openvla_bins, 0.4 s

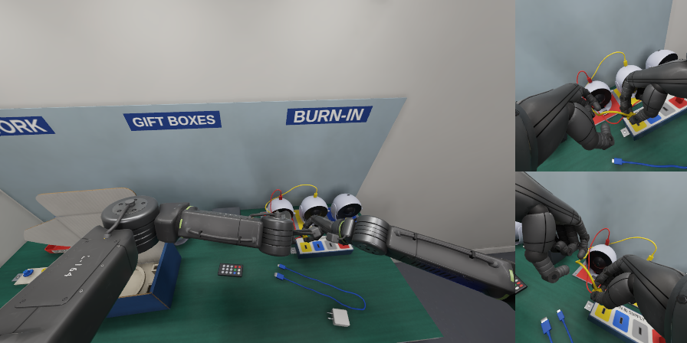R 155 210 556, -47 73 50, -15 -63 77, 2, tips 14 30 104, 20 45 105, 5 44 105, -8 35 48, -18 34 44. L 106 190 536, 37 70 61, 9 62 -78, 15, tips 14 -20 91, 14 -59 92, 6 -37 63, -9 -34 55, -18 -33 50. Base. Camera 1461, 0 -78 -63

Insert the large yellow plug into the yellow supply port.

119 129 140 139 132 146 0 128 128 128 128 128 128 128 128 128 128 128 128 128 128 128 120 109 114 130 129 129 49 128 128 128 128 128 128 128 128 128 128 128 128 128 128 128 128 128 128
